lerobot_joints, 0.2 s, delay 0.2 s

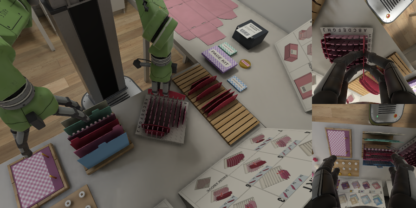R joints 19 -26 86 48 127 138 19, 453 -323 230, 0 0 -100, 0 100 0, 126, tips 18 -74 147, 18 74 147, -18 74 147, -18 -74 147. L joints -27 -18 65 47 31 -111 12, 460 27 109, 8 5 -100, -64 77 -1, 0, tips 19 4 145, 18 -7 146, -18 -6 146, -18 5 145. Torso joints 838. Base. Camera 737 -251 654, -38 35 -86, 62 78 4
{"right_j1.pos": 18.6, "right_j2.pos": -25.9, "right_j3.pos": 86.2, "right_j4.pos": 47.8, "right_j5.pos": 127.2, "right_j6.pos": 138.5, "right_j7.pos": 18.6, "right_grip.pos": 100, "right_thumb_x.pos": 18.4, "right_thumb_y.pos": -73.8, "right_thumb_z.pos": 146.7, "right_index_x.pos": 18.4, "right_index_y.pos": 73.7, "right_index_z.pos": 146.7, "right_middle_x.pos": -18.4, "right_middle_y.pos": 73.7, "right_middle_z.pos": 146.7, "right_ring_x.pos": -18.4, "right_ring_y.pos": -73.7, "right_ring_z.pos": 146.7, "left_j1.pos": -27.1, "left_j2.pos": -18.1, "left_j3.pos": 64.6, "left_j4.pos": 47.4, "left_j5.pos": 31.1, "left_j6.pos": -110.9, "left_j7.pos": 12.3, "left_grip.pos": 0, "left_thumb_x.pos": 18.7, "left_thumb_y.pos": 4.4, "left_thumb_z.pos": 145.5, "left_index_x.pos": 18.4, "left_index_y.pos": -6.8, "left_index_z.pos": 145.9, "left_middle_x.pos": -18.4, "left_middle_y.pos": -6.3, "left_middle_z.pos": 145.5, "left_ring_x.pos": -18.4, "left_ring_y.pos": 5.0, "left_ring_z.pos": 145.3, "t1.pos": 838.5, "forward.pos": 0.0, "left.pos": 0.0, "turn_left.pos": 0.0}

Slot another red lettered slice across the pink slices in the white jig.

{"right_j1.pos": 18.7, "right_j2.pos": -25.9, "right_j3.pos": 86.2, "right_j4.pos": 47.8, "right_j5.pos": 127.2, "right_j6.pos": 138.4, "right_j7.pos": 18.6, "right_grip.pos": 100, "right_thumb_x.pos": 18.4, "right_thumb_y.pos": -73.8, "right_thumb_z.pos": 146.7, "right_index_x.pos": 18.4, "right_index_y.pos": 73.6, "right_index_z.pos": 146.7, "right_middle_x.pos": -18.4, "right_middle_y.pos": 73.6, "right_middle_z.pos": 146.7, "right_ring_x.pos": -18.4, "right_ring_y.pos": -73.6, "right_ring_z.pos": 146.7, "left_j1.pos": -26.4, "left_j2.pos": -18.9, "left_j3.pos": 63.7, "left_j4.pos": 48.6, "left_j5.pos": 30.6, "left_j6.pos": -108.7, "left_j7.pos": 10.2, "left_grip.pos": 0, "left_thumb_x.pos": 18.7, "left_thumb_y.pos": -25.6, "left_thumb_z.pos": 124.5, "left_index_x.pos": 18.4, "left_index_y.pos": 36.8, "left_index_z.pos": 109.7, "left_middle_x.pos": -18.4, "left_middle_y.pos": 35.7, "left_middle_z.pos": 110.5, "left_ring_x.pos": -18.4, "left_ring_y.pos": -36.0, "left_ring_z.pos": 112.3, "t1.pos": 838.5, "forward.pos": 0.0, "left.pos": 0.0, "turn_left.pos": 0.0}
